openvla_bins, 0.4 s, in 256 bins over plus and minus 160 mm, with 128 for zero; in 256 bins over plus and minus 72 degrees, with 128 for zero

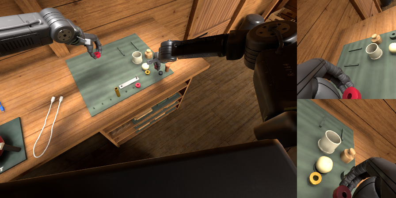R 47 -179 708, 0 49 87, -20 -85 48, 22, tips 12 21 104, 19 56 106, 5 56 105, -9 36 47, -19 35 43. L -230 -201 573, 0 51 86, -23 84 -49, 23, tips 13 -20 104, 20 -56 106, 5 -56 105, -9 -36 47, -18 -35 43. Base. Camera 1445, 0 -50 -87

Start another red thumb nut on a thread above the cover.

128 128 127 128 128 128 24 128 128 128 128 128 128 128 128 128 128 128 128 128 128 128 131 149 124 128 116 108 26 128 128 128 128 128 128 128 128 128 128 128 128 128 128 128 128 128 128
